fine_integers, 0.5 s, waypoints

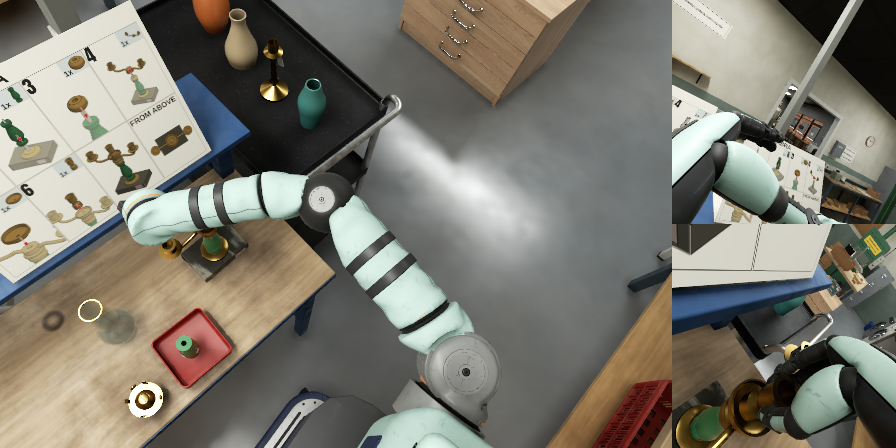R 572 -234 1077, -1 0 -100, 6 -100 0, 17, tips 13 25 104, 22 54 106, 5 54 105. L 432 227 1434, -3 -100 -6, -96 4 -27, 81, tips 13 10 103, 18 -89 104, 3 -89 105. Base. Camera 188 -22 1952, 17 -39 -91, -80 -59 11
57224,-23436,107747,-31362,-914,91,1660,1317,2456,10429,2175,5394,10589,468,5358,10473,43180,22741,143442,10842,-14717,13537,8060,1271,1027,10333,1784,-8897,10428,343,-8946,10526,0,0,0

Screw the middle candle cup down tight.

57394,-23451,108037,-31332,1852,60,191,1483,4064,9922,1842,4309,10279,503,4642,10183,43188,22879,143417,10863,-14655,13568,8060,1269,1025,10334,1784,-8896,10429,343,-8945,10527,15,3,-3
